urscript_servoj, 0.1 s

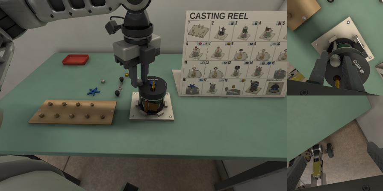R joints 130 64 -103 95 -71 112 -148, 400 -357 1075, 0 0 -100, 0 -100 0, 110. L joints 106 44 -89 114 106 -96 -47, 380 150 975, 0 0 -100, 88 -47 0, 27. Torso joints 329. Base. Head 22 45. Camera 115 30 1204, 65 26 -71, 37 -93 0
servoj([2.2626, 1.1241, -1.7930, 1.6548, -1.2342, 1.9461, -2.5798]) # right
rq_move(0) # right
servoj([1.8568, 0.7660, -1.5569, 1.9890, 1.8449, -1.6775, -0.8177]) # left
rq_move(193) # left
set_torso([0.329])
set_base([0.000, 0.000, 0.0000])
set_head([0.3794, 0.7902])

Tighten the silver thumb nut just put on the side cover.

servoj([2.2634, 1.1231, -1.7925, 1.6534, -1.2334, 1.9478, -2.5796]) # right
servoj([1.8992, 0.7654, -1.6034, 1.9921, 1.8645, -1.6504, -0.3250]) # left
set_base([0.000, 0.000, 0.0001])
